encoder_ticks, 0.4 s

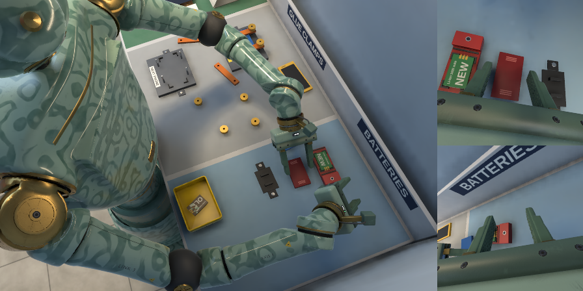R joints 49 13 -33 65 -136 58 -20, 670 -69 931, 54 62 -57, 47 -79 -41, 50. L joints 54 24 -64 80 -123 57 -45, 549 9 886, 24 -66 -71, -94 -35 0, 58. Torso joints 361. Base. Camera 421 -318 1753, -11 40 -91, 99 9 -8
2606,2196,1673,2789,496,2703,1820,50,2668,2317,1324,2959,652,2697,1539,58,361,0,0,2048

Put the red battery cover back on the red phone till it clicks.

2606,2196,1673,2790,496,2703,1819,50,2656,2296,1320,2923,655,2675,1523,58,361,0,0,2048
